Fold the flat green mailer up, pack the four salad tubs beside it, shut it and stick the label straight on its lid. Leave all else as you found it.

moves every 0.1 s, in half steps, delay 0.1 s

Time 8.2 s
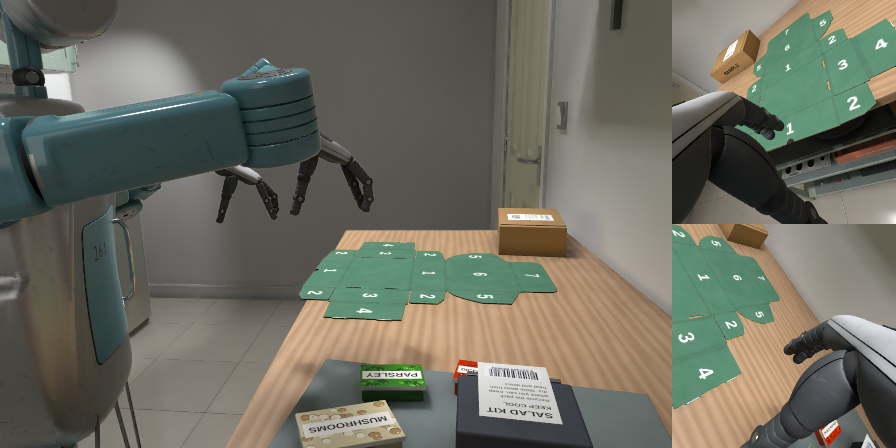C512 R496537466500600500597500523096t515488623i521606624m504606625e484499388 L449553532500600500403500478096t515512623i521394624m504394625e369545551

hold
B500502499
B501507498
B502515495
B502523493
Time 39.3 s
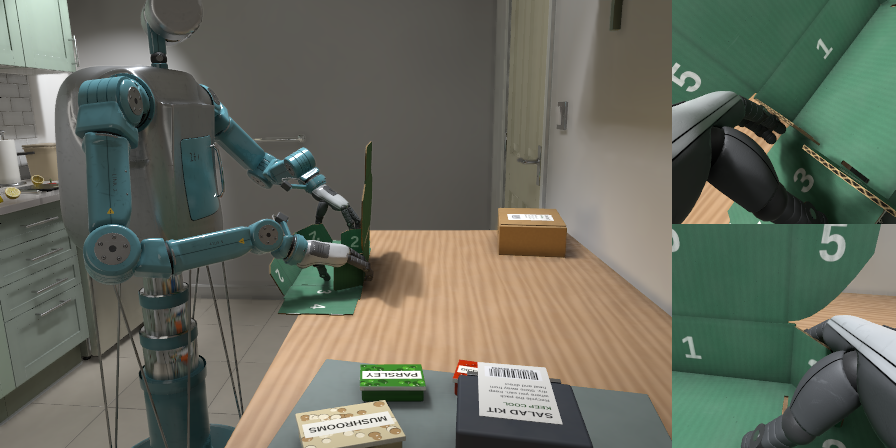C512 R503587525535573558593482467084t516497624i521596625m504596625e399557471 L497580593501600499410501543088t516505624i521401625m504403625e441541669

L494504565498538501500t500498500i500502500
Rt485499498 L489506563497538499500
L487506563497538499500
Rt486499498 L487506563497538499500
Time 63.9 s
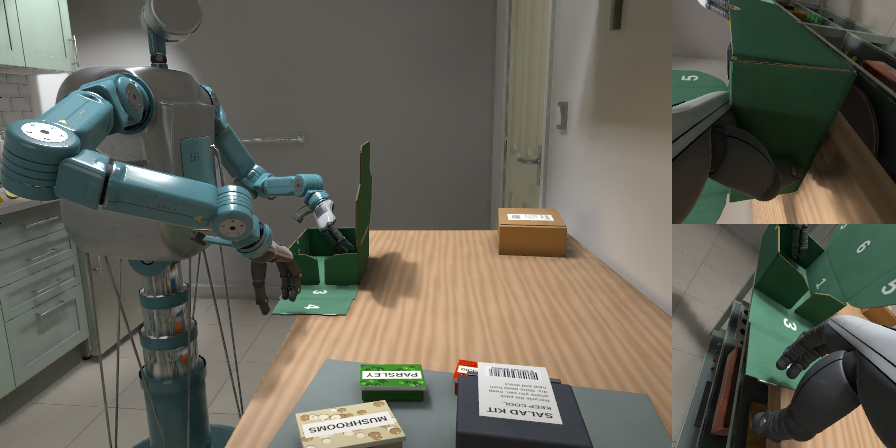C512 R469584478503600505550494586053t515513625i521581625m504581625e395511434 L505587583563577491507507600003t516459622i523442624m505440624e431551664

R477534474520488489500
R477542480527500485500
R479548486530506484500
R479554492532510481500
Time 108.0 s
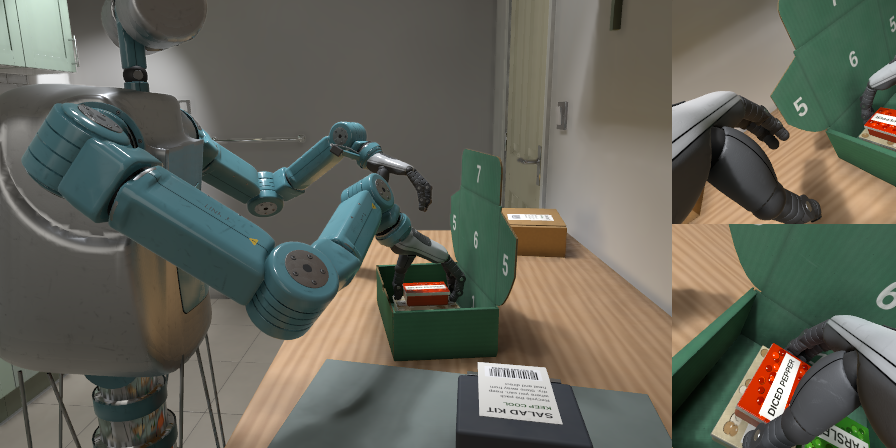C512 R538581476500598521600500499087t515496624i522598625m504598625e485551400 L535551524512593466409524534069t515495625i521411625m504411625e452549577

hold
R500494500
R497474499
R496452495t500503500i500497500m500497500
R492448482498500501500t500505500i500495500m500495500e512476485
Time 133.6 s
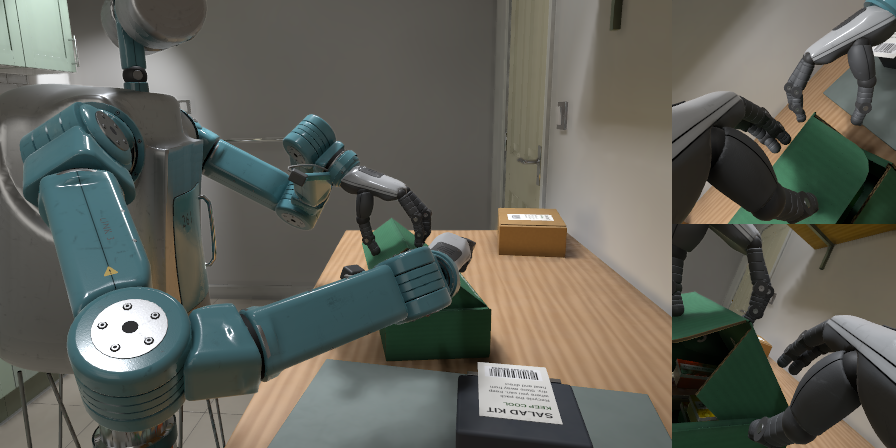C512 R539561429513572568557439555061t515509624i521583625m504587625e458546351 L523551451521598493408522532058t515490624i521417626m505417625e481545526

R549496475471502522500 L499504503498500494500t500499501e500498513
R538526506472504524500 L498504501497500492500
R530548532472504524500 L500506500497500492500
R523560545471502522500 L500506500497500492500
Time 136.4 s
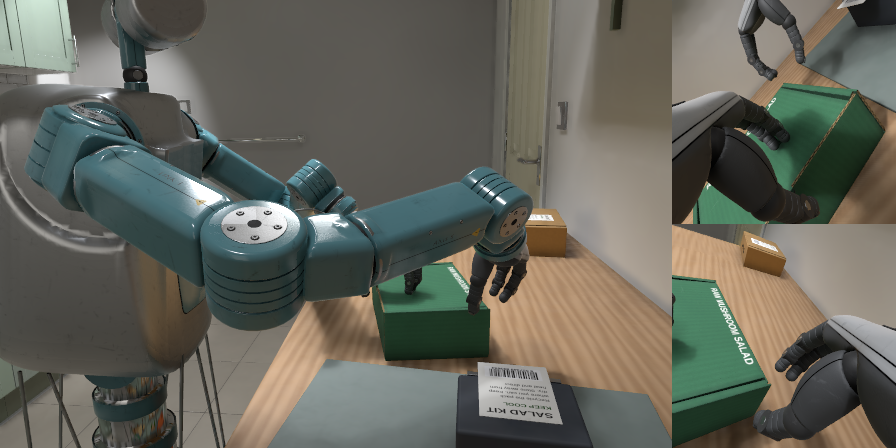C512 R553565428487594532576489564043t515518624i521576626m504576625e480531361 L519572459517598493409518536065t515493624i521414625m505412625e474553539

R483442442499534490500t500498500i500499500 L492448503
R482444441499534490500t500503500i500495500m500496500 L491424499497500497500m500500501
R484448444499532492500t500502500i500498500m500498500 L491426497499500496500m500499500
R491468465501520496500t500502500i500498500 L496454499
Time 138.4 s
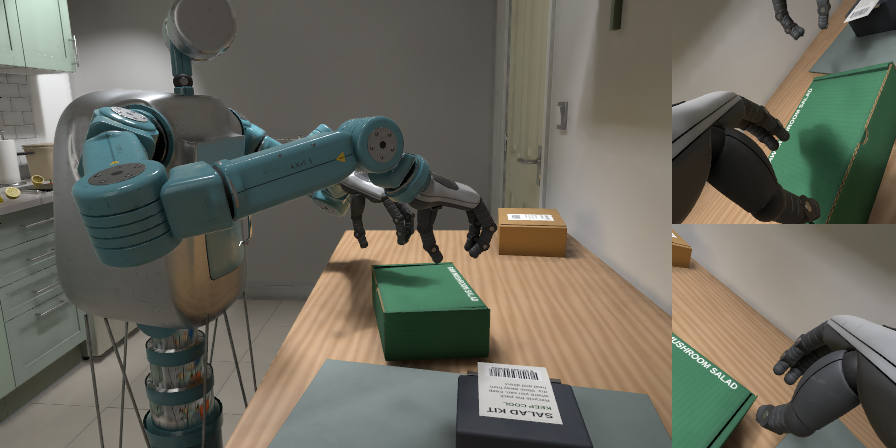C512 R541548431515594529597481514036t515522624i521572626m504572625e445522385 L520557485517598489418520554067t515495624i521412625m504412625e499548569

B502519488
hold
hold
hold
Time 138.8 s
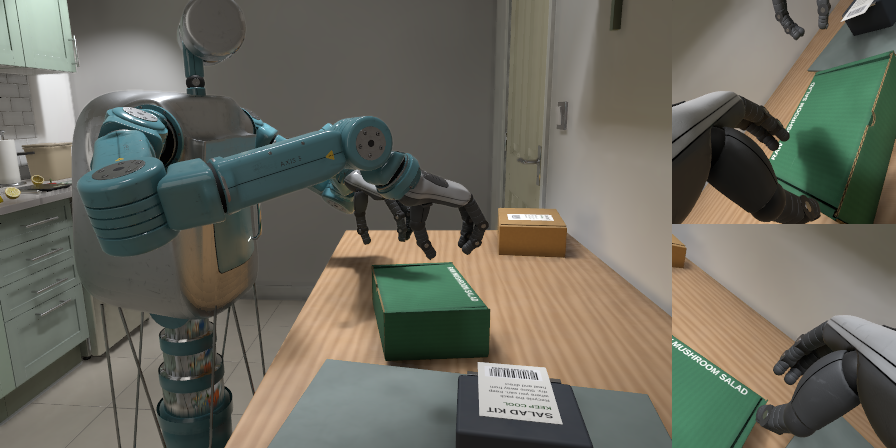C512 R540548435516594529598481510036t515522624i521572626m504572625e442522392 L521557490517598488421520558067t515495624i521412625m504412625e504548575

hold
hold
hold
hold
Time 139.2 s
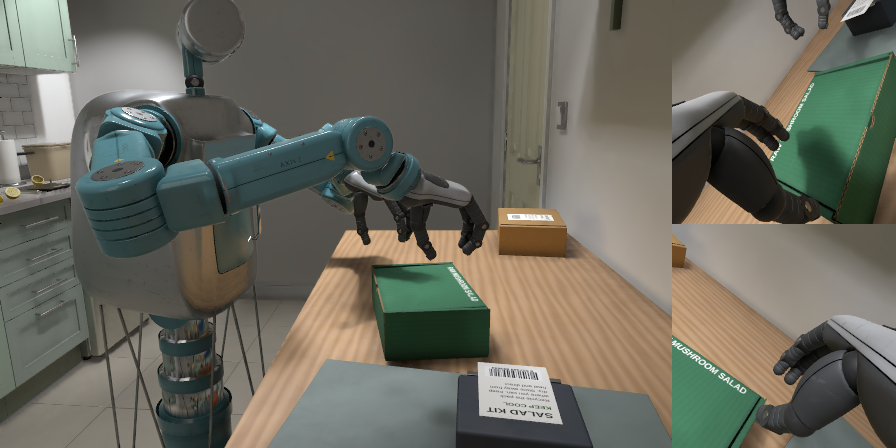C512 R540548435516594529598481510036t515522624i521572626m504572625e442522392 L521557490517598488421520557067t515495624i521412625m504412625e504548575

R501504491499516504500 L524500490494512494500t501496500i500504500m500503500
R503508482499530511500 L549498482485524486500t501490500i500509500m500509500
R505510477500536513500 L561500480482530485500t500487500i500512500m500512500
R505510477500536513500 L560500478480530485500t500488500i500512500m500512500
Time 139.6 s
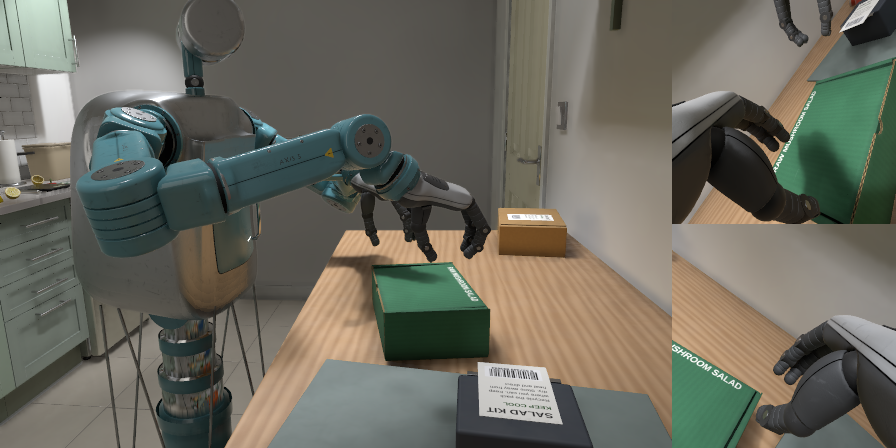C512 R540549433515595527599484499036t515522624i521572626m504572625e443522392 L526557487520596482427527563061t515491624i521416625m504415625e504548578

R503510478498536513500 L560498476480530484500t500490500i500512500m500512500
R503510478498536513500 L560500476482530483500t500491500i500505500m500505500
R504510480497536511500 L562500477482530483500t500497500i500505500m500505500
R504510480497536511500 L558498479480528485500t500498500i500503500m500503500
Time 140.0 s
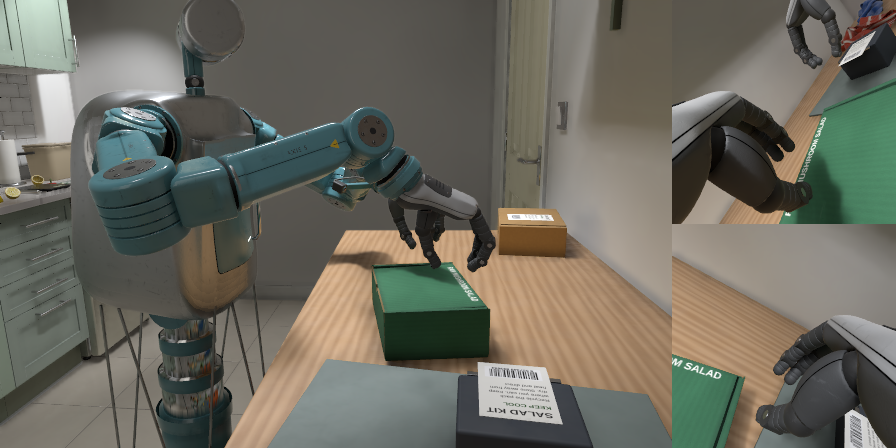C512 R541552428513597523596494472036t515522624i521572626m504572625e446522394 L539557482525590465446543573033t515478624i521429625m504429625e504548585

R504508480500536513500 L536498488487518492500t500501500i500501500m501500500
R503508482500536513500 Lt501490498i500507498m501503499
R502510480497536509500 L502500499499500498500t500499500i500501500m500501500
R503512478494534508500 Lt500494499i500504499m500502499
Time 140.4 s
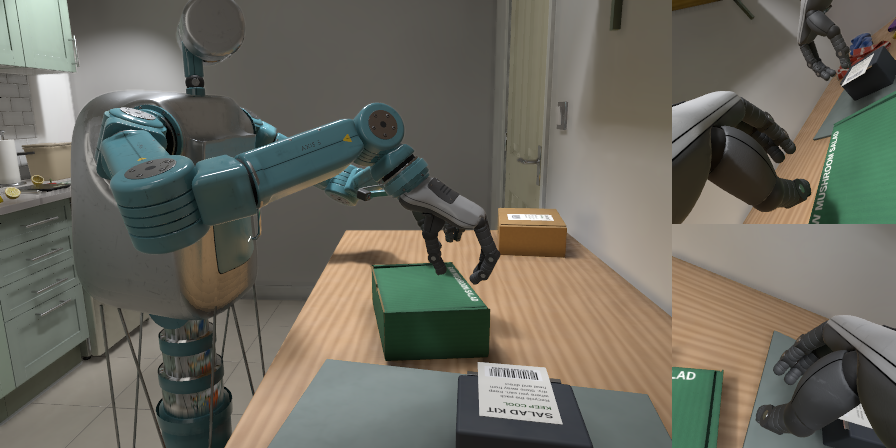C512 R542554423510598519585502447036t515522624i521572626m504572625e451522396 L547556479525585454460553575029t515475624i521432625m504431625e505545587

R504512473493534504500 Lt501486496i500509498m500506499
R503512472489536499500 Lt500498500i500501500m500501500
R502512474487536498500e518500511 Lt500505501i500496501m500499501
R503514476487536498500e521502514 Lt499510503
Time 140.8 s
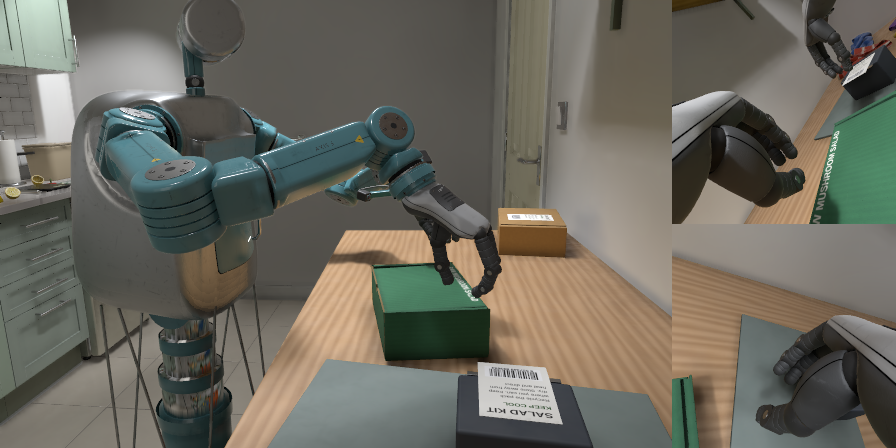C512 R542556417511599512568501427036t515522624i521572626m504572625e455523399 L548556478526585454460553575011t516464622i521440624m504436624e505545586

R504512475489536497500e522504516
R503514478489536499500
R503512476489536499500
R504512475487536498500
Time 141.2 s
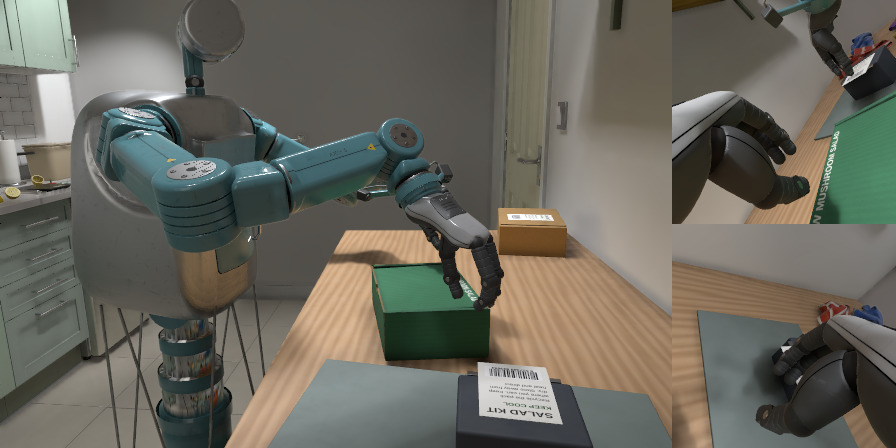C512 R543559412513599500546493411036t515522624i521572626m504572625e460524402 L547556478526585454460553575026t515474625i521433625m504433625e505545586

R504514473487536498500
R504514473489534497500
R503514476485532492500
R502512480480528490500
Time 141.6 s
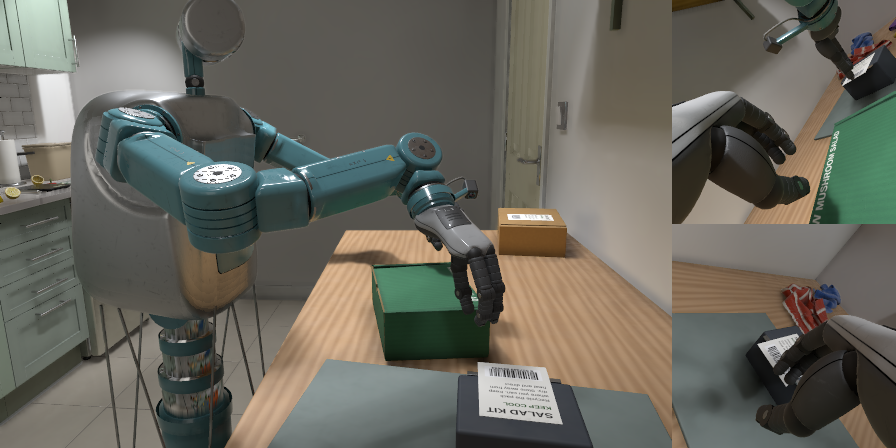C512 R544562405514598486517483403036t515522624i521572626m504572625e466526408 L547556478526585454459553575026t515474625i521433625m504433625e505545586

R501512483477526487500
R501512485475524483500
R501512485475524483500
R503510484477524482500
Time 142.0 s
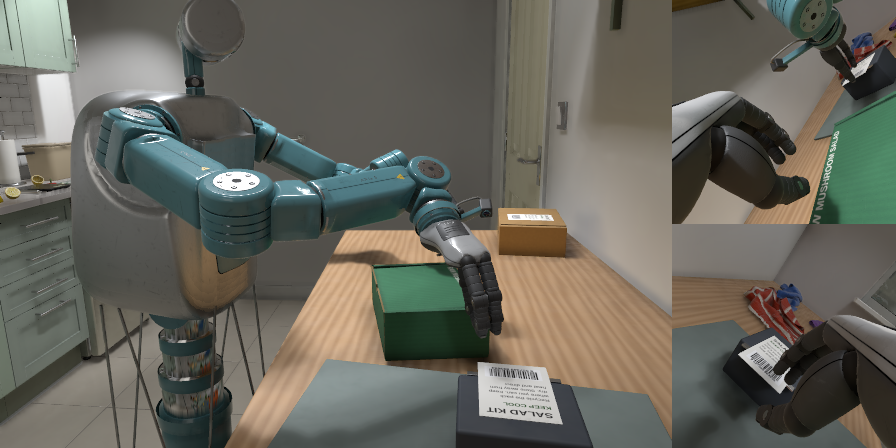C512 R544564400519592466496466406036t515522624i521572626m504572625e469530412 L547556478526585454460553575026t515474625i521433625m504433625e505545586

R503512484475524483500e519510525
R503514482476524485500
R503512482476524485500
R503512482475524483500
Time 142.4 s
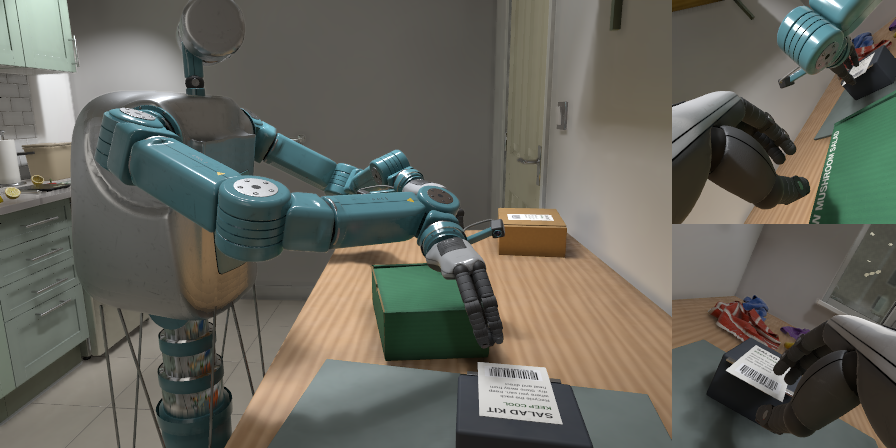C512 R545566396522583449477453415036t515522624i521572626m504572625e473532417 L547557478526585454459553575026t515474625i521433625m504433625e505546586

R502514480475524483500
R503514482478522484500
R503508489486512490500
hold
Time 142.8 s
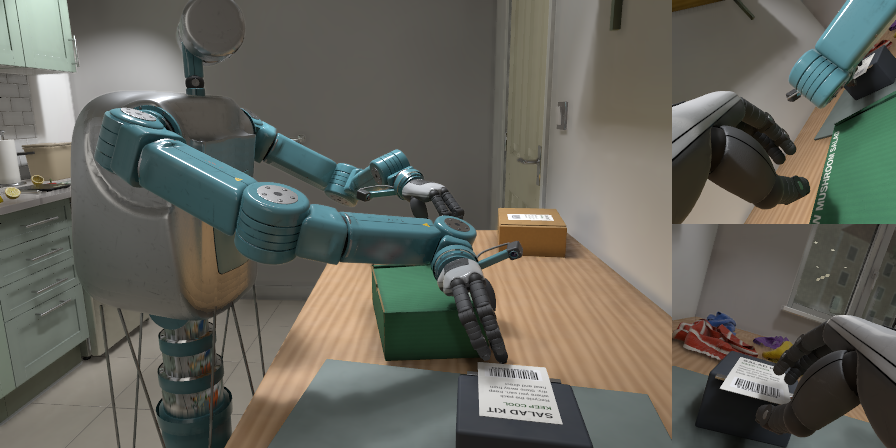C512 R545569392521570431457444430036t515522624i521572626m504572625e478535426 L548556478526585454460553575026t515474625i521433625m504433625e505546586

hold
R500500500500500500500
L500500500
hold
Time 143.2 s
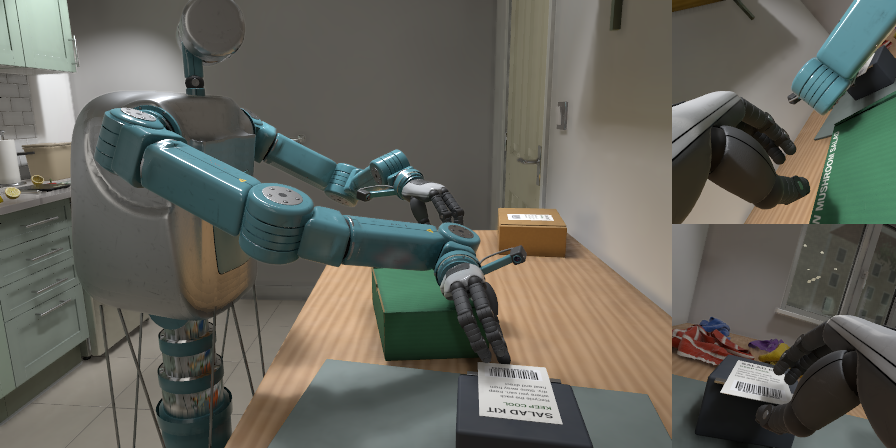C512 R546569391521568429454443432036t515522624i521572626m504572625e478536428 L547556478526585454460553575026t515474625i521433625m504433625e505546586

hold
hold
hold
R501500497 L499500498
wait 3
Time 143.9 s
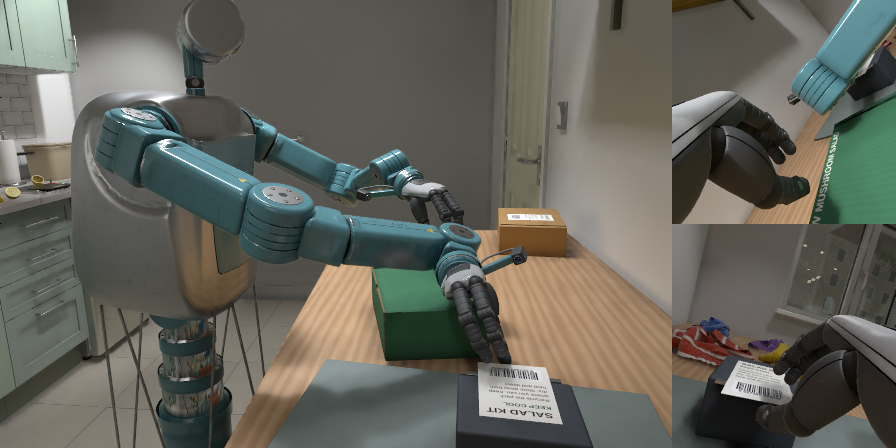C512 R546569391521568429455443432036t515522624i521572626m504572625e478536428 L547556478526585454460553575026t515474625i521433625m504433625e505546586

R495506485
R492512471
R491510465
R492504471
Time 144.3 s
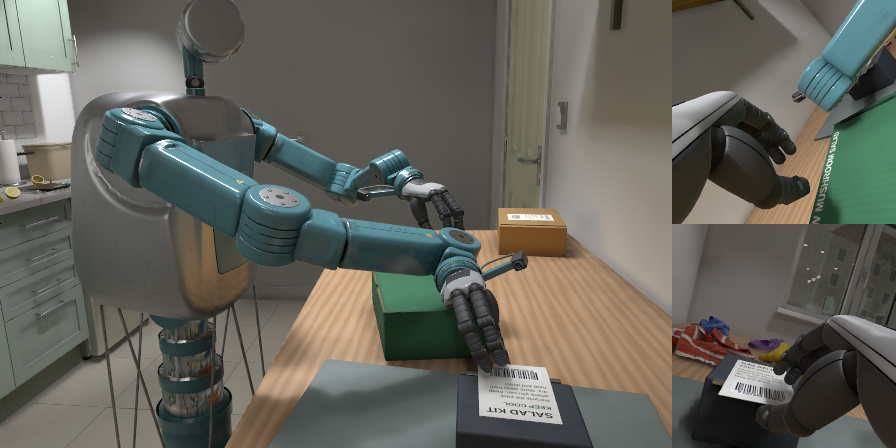C512 R545570387521568429455443432036t515522624i521572626m504572625e477536426 L547556478526585454460553575026t515474625i521433625m504433625e505546586

R497500484
R501498497t500503500i500497500m500497500
R504498505t500505500i500494500m500495500
R504498505m500495500
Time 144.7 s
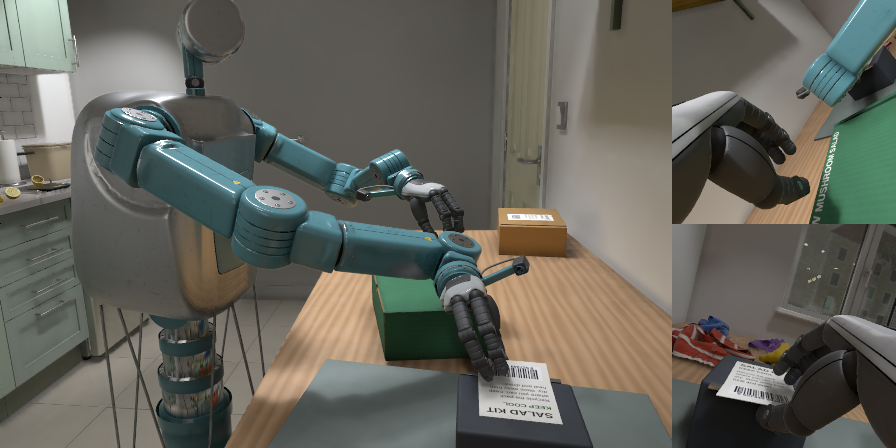C512 R544570384521568429455443432033t515523624i521571626m504571625e476536425 L547556478526585454460553575026t515474625i521433625m504433625e505546586

R504498505t500505500i500494500m500495500
R504496505t500504500i500494500m500495500
R502496506t500504500i500494500m500495500
R502496506t500504500i500494500m500495500
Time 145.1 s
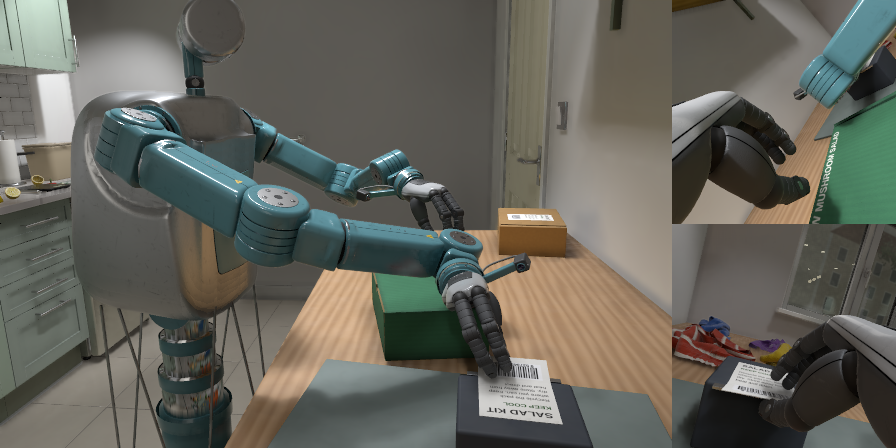C512 R545570385521568429455443432021t515528624i521564626m504565625e477536426 L547556478526585454460553575026t515474625i521433625m504433625e505546586

R504498505t500504500i500494500m500495500
R504496505t500504500i500494500m500495500
R504496505t500505500i500494500m500495500
Rt500505500i500494500m500495500
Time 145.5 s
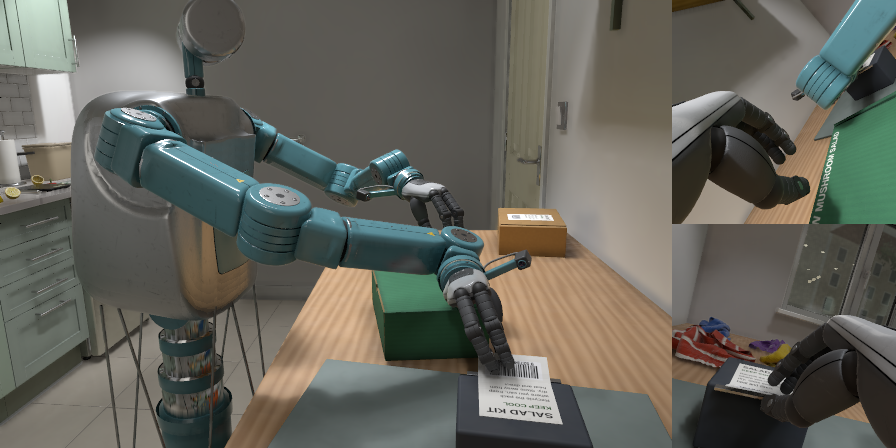C512 R546569386521568429455443432010t515533624i521557626m504559625e477536426 L547556478526585454460553575026t515474625i521433625m504433625e505546586

R501498502t500505500i500494500m500495500
Rt500501499i500498499m500499499
Rt500505498i500496498m500497498
Rt500510496i499494497m500496497
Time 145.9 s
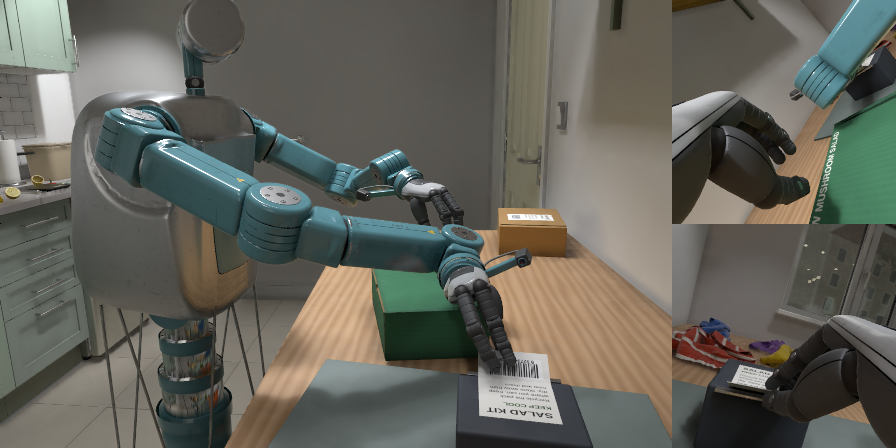C512 R546568387521568429455443432003t516536625i521550625m504557626e478535427 L547556478526585454460553575026t515474625i521433625m504433625e505546586

R501500502t501513496i499495497m500495498
Ri499496497
R501500502t501514496i500495498m501493498
Rt501513496i500495497
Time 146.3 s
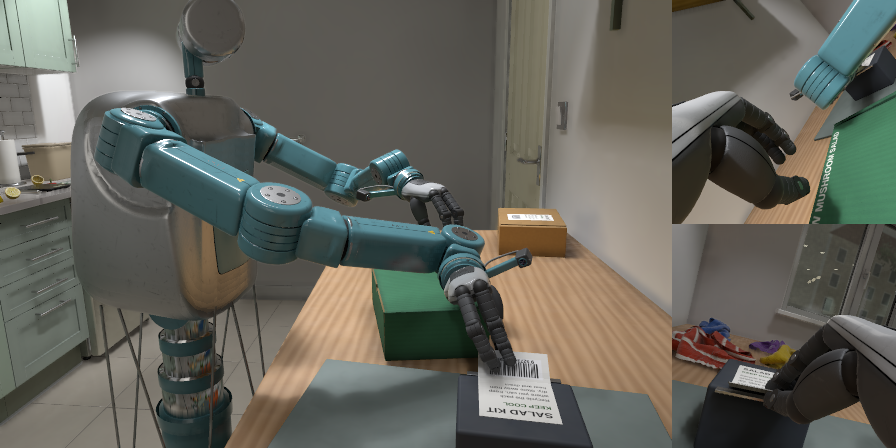C512 R546568386521568429455443432000t515537624i520548625m504557626e478535427 L547556478526585454460553575026t515474625i521433625m504433625e505546586

hold
Rm500494497
R501498502
R499484498
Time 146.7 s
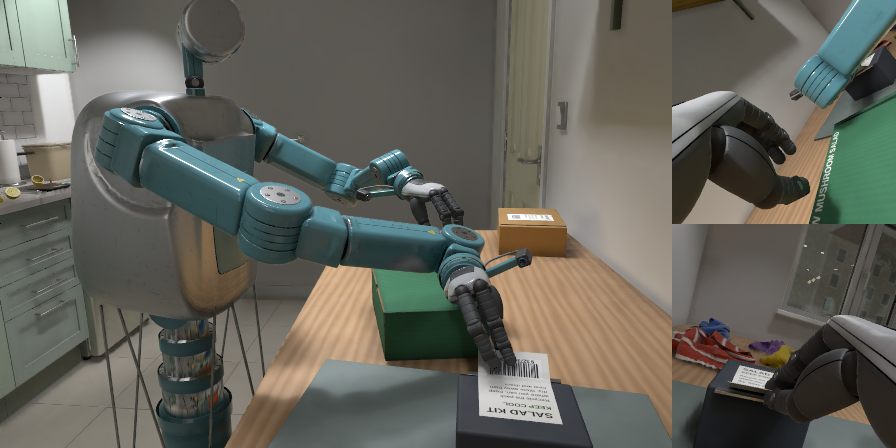C512 R546568386521568429455443432000t515538624i521547625m504556626e478535427 L547556478526585454460553575026t515474625i521433625m504433625e505546586

R498468494
R497460492t502510497i500496498m500497499
R498458488t502508497i500497498m500501500e498474482
R496450482
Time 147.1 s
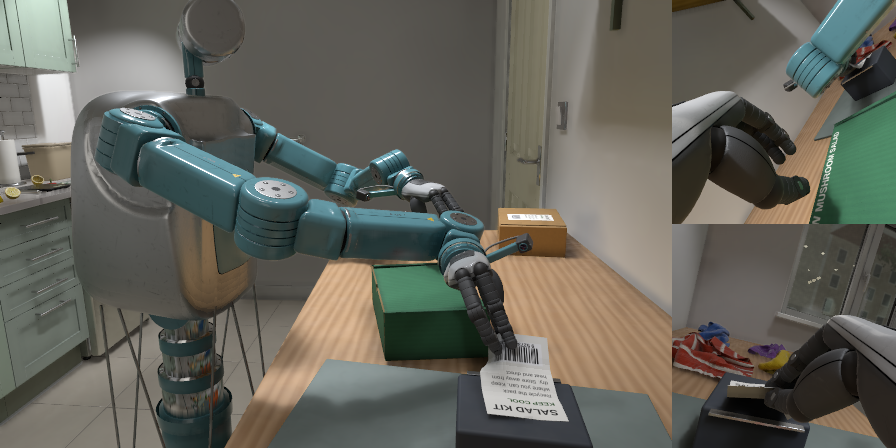C512 R546562385521568430455443432000t515539624i521547625m504552624e477533424 L547556478526585454460553575026t515474625i521433625m504433625e505546586

R493444479m500499500
R491454497499490498500t501504499i500500499m500500501
R487468519497480499500
R485486537495470497500e455530460
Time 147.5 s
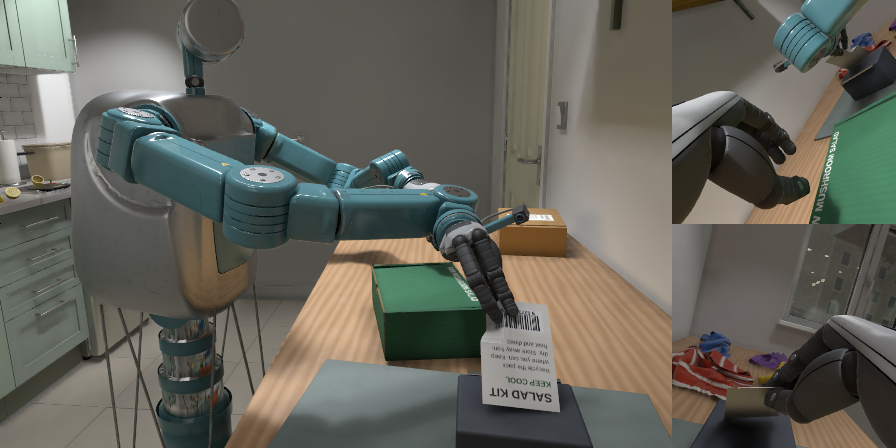C512 R544551385527567431459443429000t515538624i521547625m504553625e472527415 L547556478526585454460553575026t515474625i521433625m504433625e505545586

R484496547494464496500t502507498i499499499m500499499e449548466
R484500554494464496500t502508498i499498499e452536470
R485500558494464496500t502510497i499497498
R485502558494462496500t502511497i500496498
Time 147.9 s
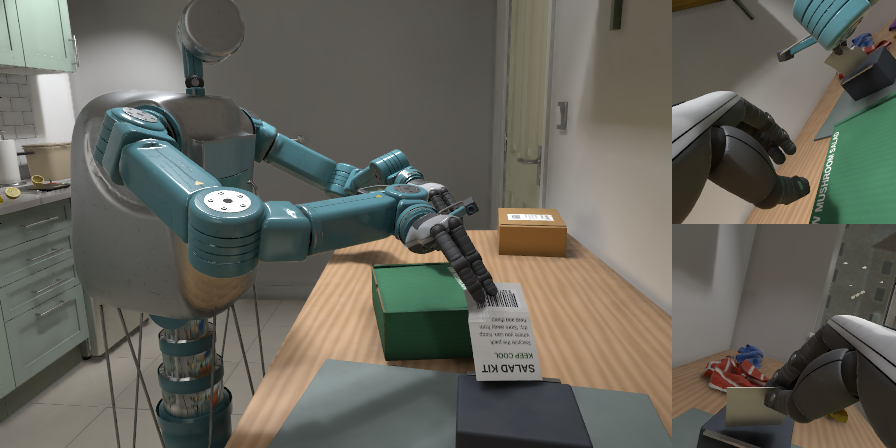C512 R542550394544564437475441423000t515538624i520547625m504552624e464534409 L547556478526585454460553575026t515474625i521433625m504433625e505546586

R485504558494462496500t503512496i500495497m500498499
R485506558494462496500
R485504558494462496500t503509497i499496498m500499499
R487504557494462496500t502507498i499497499e470494478
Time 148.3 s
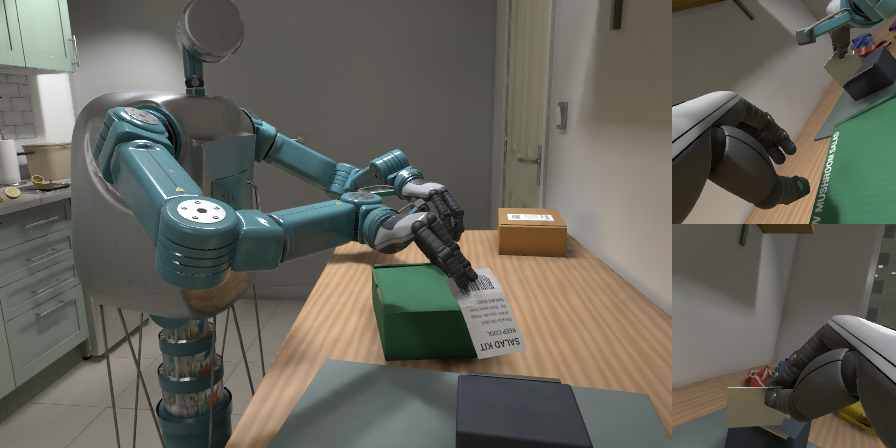C512 R539550409565559452499438422000t515539624i521547624m504552624e455536403 L547556478526585454460553575026t515474625i521433625m504433625e505546586

R487504555494462496500
R487504555495462497500
R487504555497462497500i500496498m500500501
R487502557496462495500
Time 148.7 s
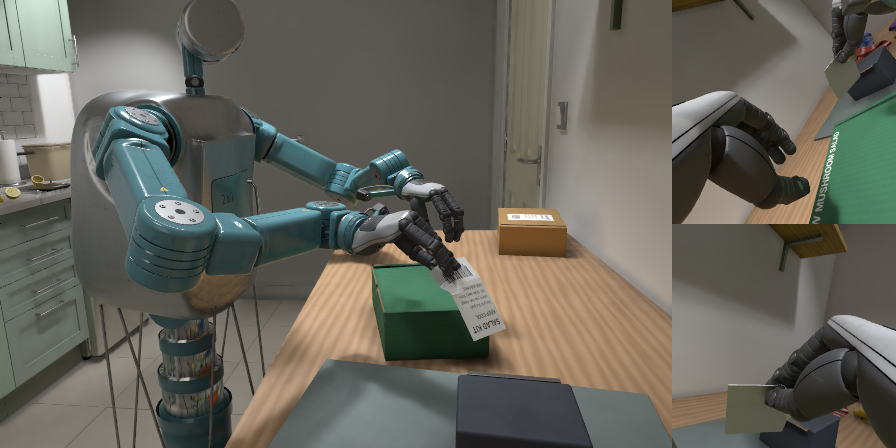C512 R537551421576556467516435426000t515539624i520549625m504552624e450535400 L547556478526585454460553575026t515474625i521433625m504433625e505545586

R487502557494462496500
R488504554494462496500
R488504554494462496500e479488486
R488502554494462496500
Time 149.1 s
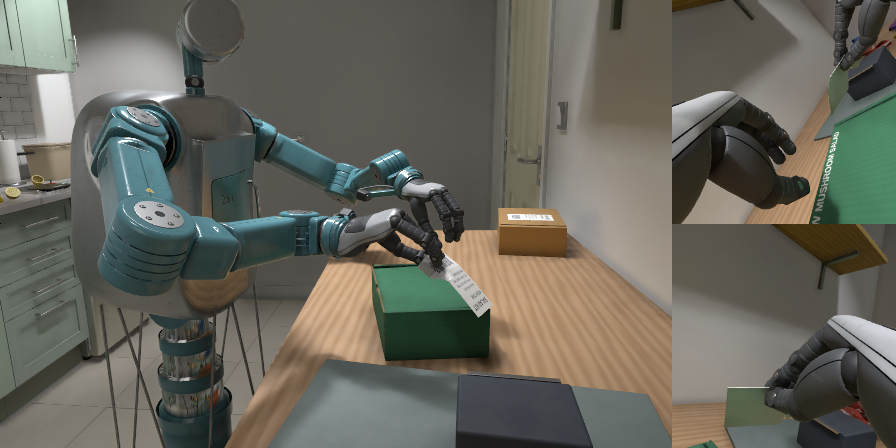C512 R534552434584552488534431436000t515539624i521548625m504552625e444535397 L547556478526585454460553575026t515474625i521433625m504433625e505545586

R488502554496462495500
R488504554497462497500
R489502556495462497500
R491502556494462496500t503508497m500499499
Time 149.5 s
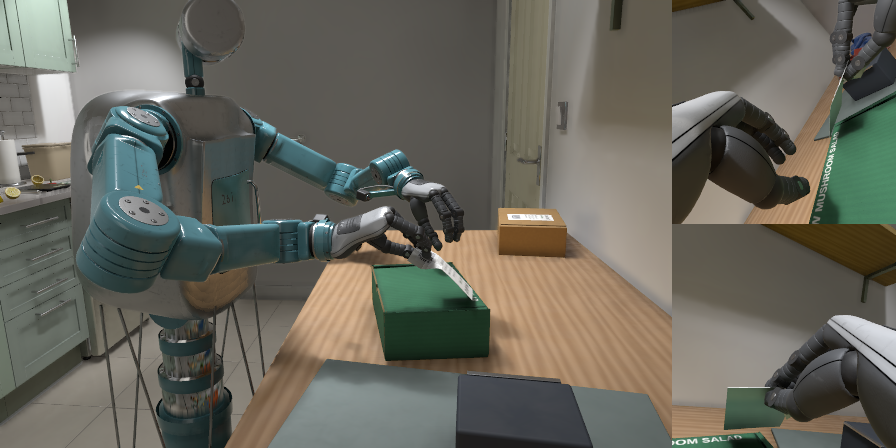C512 R531552448586550513549427452000t515539624i521548625m504552625e439532394 L547556478526585454460553575026t515474625i521433625m504433625e505545586

R491504556494460496500
R490504554494460496500t503509497e494488494
R491502549496464495500t503510497i499496498
R495500531497478499500t503509497
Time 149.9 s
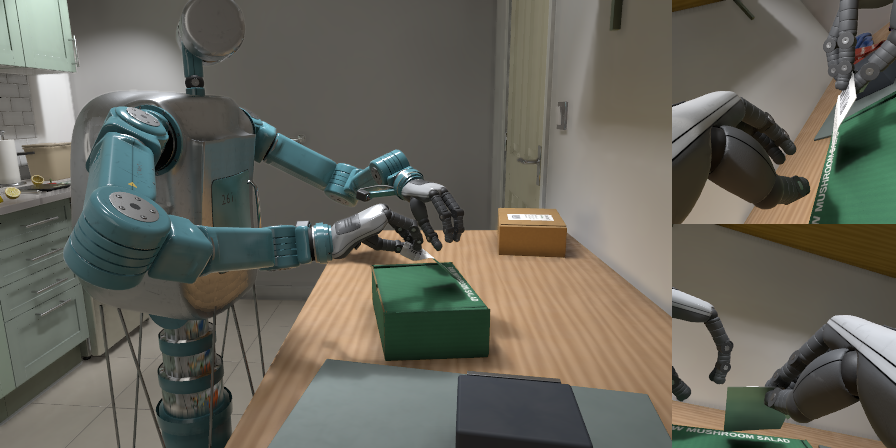C512 R529553459581548533557424469000t515538624i521547625m504552624e437531393 L547556478526585454460553575026t515474625i521433625m504433625e505546586

R497500511t503505499i500499499m500501500
Rt503506498i500498499
Rt503508498
R502502499502500499500t503505499i500500499 L501502496
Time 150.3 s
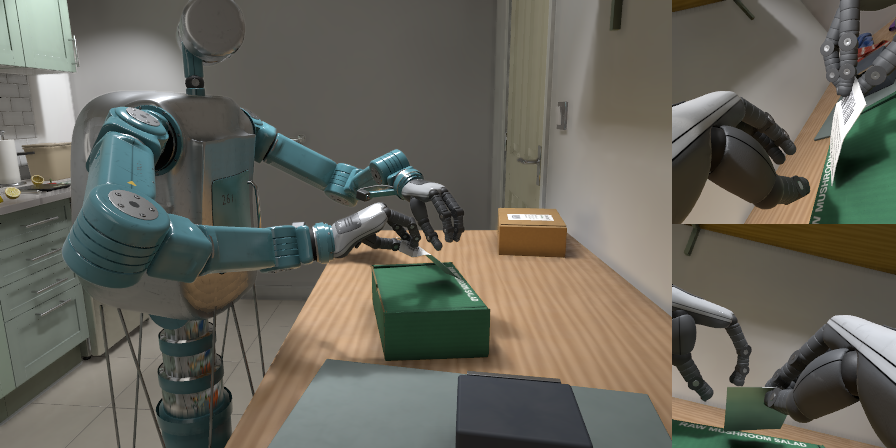C512 R529553462579548538559424473000t515538624i521548625m504553624e437530393 L547556478526585454460553575026t515474625i521433625m504433625e505546586

R503508501513506500500 L501506470
R504516501524512503500 L500512443e502498449
R502524499524512503500 L500514435
R496528499518510503500 L501514445
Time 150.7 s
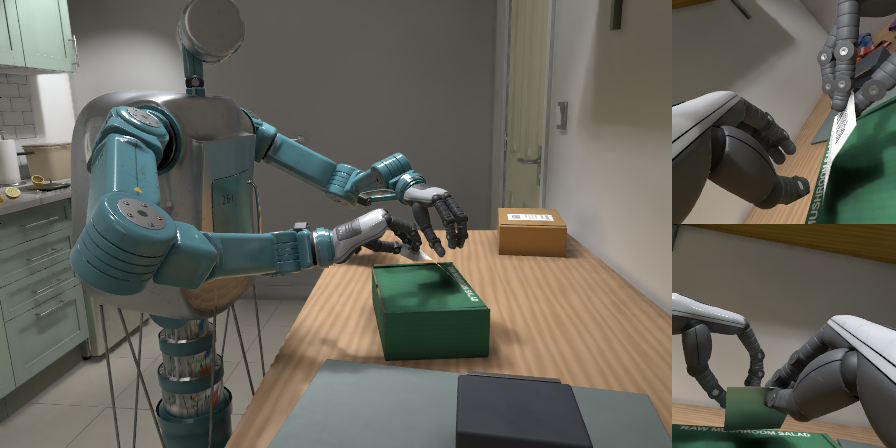C512 R530555463581544539558428461000t515538624i521548625m504553624e438533394 L548558470525585454460553575026t515474625i521433625m504433625e505546580

R487532500509506501500 L498516461
R485534501 L496518474
R485536501 L493522485
R487536500 L492524494
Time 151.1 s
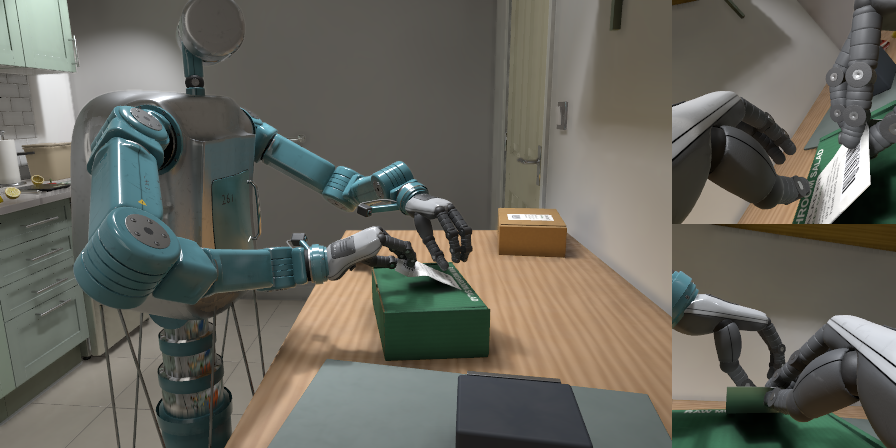C512 R527562462582543538557431455000t515538624i521548625m504553624e438538396 L547562462526585454460553575026t515474625i521433625m504433625e504546571

R492522501 L493516498
R496508501
hold
R500500500
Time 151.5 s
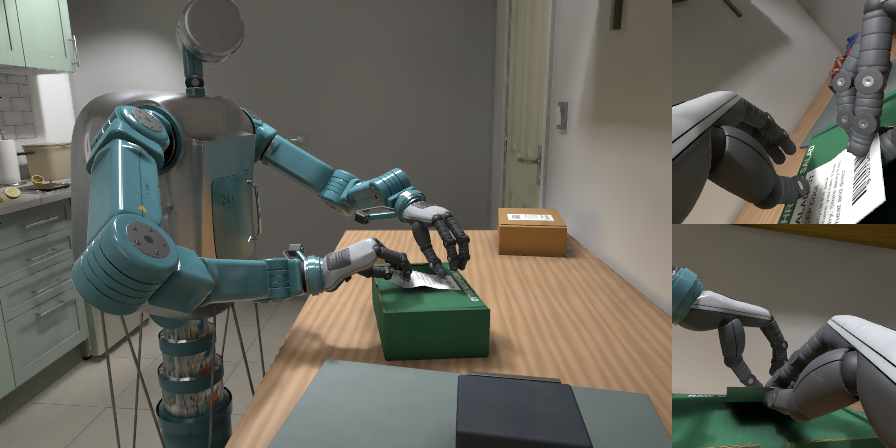C512 R526566463582543538557431455000t515538624i521548625m504553624e437540397 L546564462526585454460553575026t515474625i521433625m504433625e503548571

hold
L500508500
L500516500
L498520501
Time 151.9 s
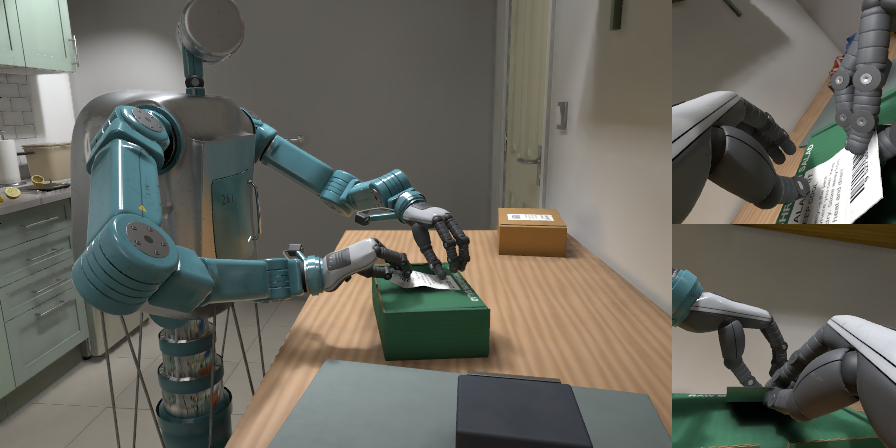C512 R526566463582543538557431455000t515538624i521548625m504553624e437540397 L546566462526585454459553575026t515474625i521433625m504433625e503549571

L500518500
L500514500
Rt502504499 Lt500502500
Rt501501500
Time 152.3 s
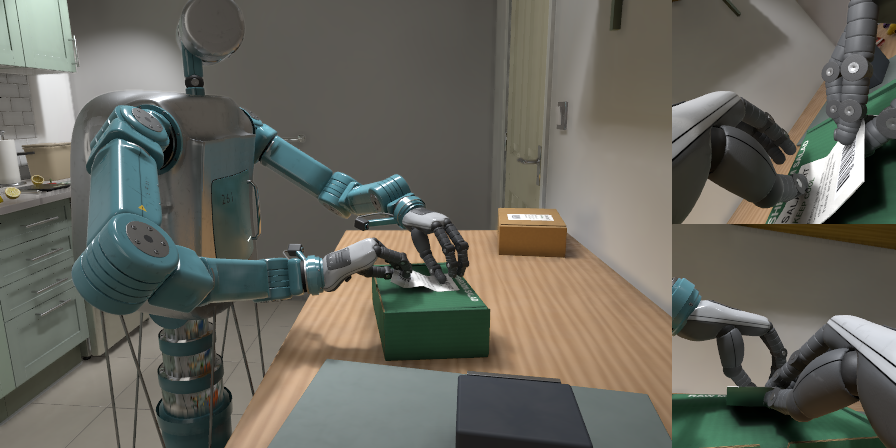C512 R526566463582543538557431455000t515538624i521548625m504553624e437540397 L545567462526585453460553574023t515471624i521433625m504433625e502550571

R500498500t500499500i500501500 Lt500504500
R500496500t500499500i500502501m500502500 Lt500505501
Rt500498500i500503501m500503500 Lt500506501
R499498498t501498500i500504501m500504500
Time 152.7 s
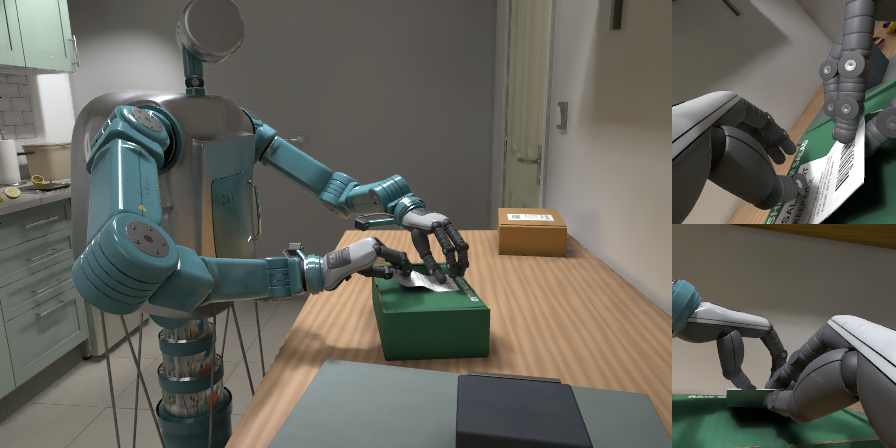C512 R526565463582543538557431455000t514536624i521548625m504554624e437540397 L546568462526585453460553574023t515471623i521433625m504433625e502550571

R497498499m500502500 Lt500507502
R487498500t501493500i500512501m500507501e499492496 Lt500508502
R477498499t502489499i500518501m500509501
R468496500t503489499i501517501
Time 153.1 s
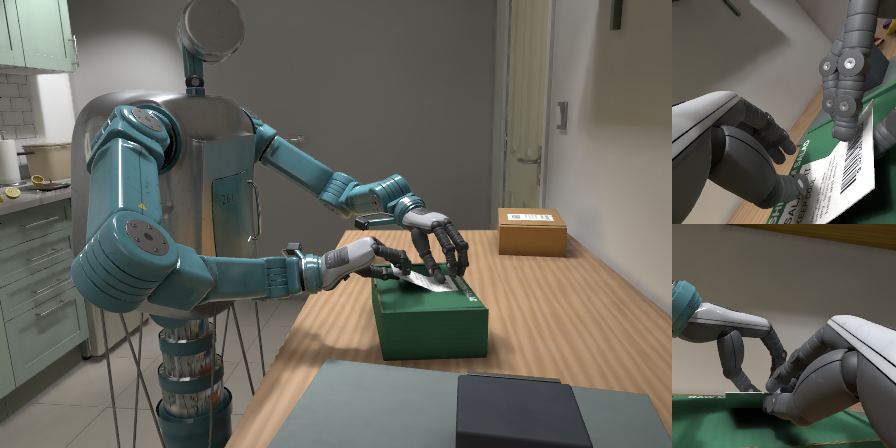C512 R524565463582543538557431455009t513532625i520553626m504559624e437539396 L545567462525585453460553574024t517472624i521433625m504433625e502550571

R466498499t503491499i501509500 Lt498508501
R468500500 Lt497508501
R470500499i500500499 Lt497509501
R483500499
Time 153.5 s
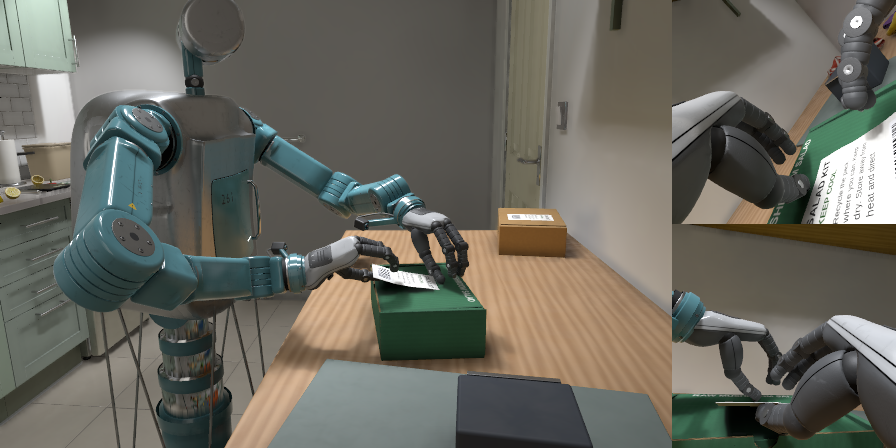C512 R518564463582543538557431455028t516522624i521565626m504565625e433538395 L545567462525585453460553574024t516472624i521433625m504433625e502550571

R496500499t500501500
Lt497509502
Rt499503500
Rt499503501 Lt497510502
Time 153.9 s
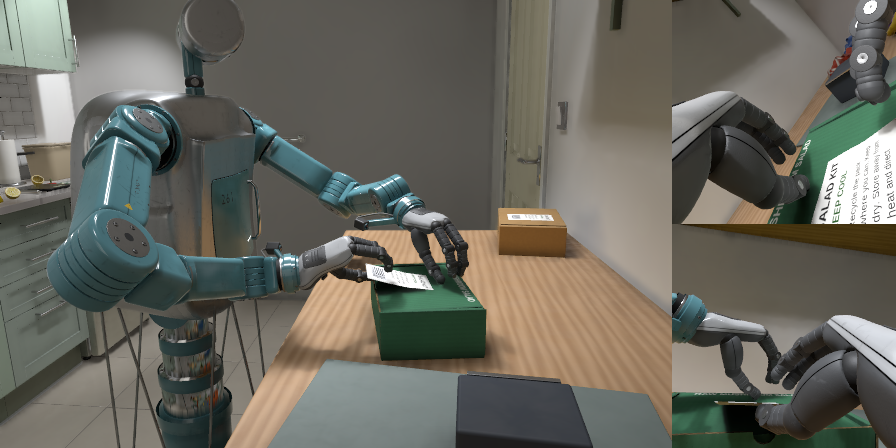C512 R516564462582543538557431455028t517522624i521565625m504565625e432538395 L545567462525585453460553574024t516473624i521433625m504433625e502550571

Rt499503501 Lt497510501
Rt499503501
Lt496510501
Rt499502500
